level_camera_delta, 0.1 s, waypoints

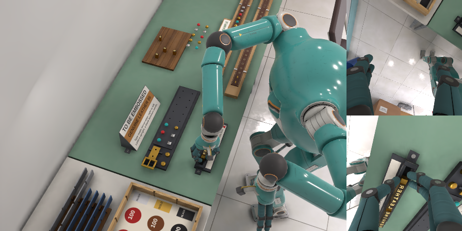R 116 1355 812, -8 100 2, -99 -7 -12, 15, tips 0 -17 145, 12 14 145, -12 17 147. L 258 1159 523, 0 100 0, -9 0 100, 126, tips 0 75 145, 12 -74 147, -12 -74 147. Base. Camera 1394, 0 80 60, 100 0 0

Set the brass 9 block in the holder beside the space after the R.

R500497500500500500501t500500500i500501501m500499500 B500500501
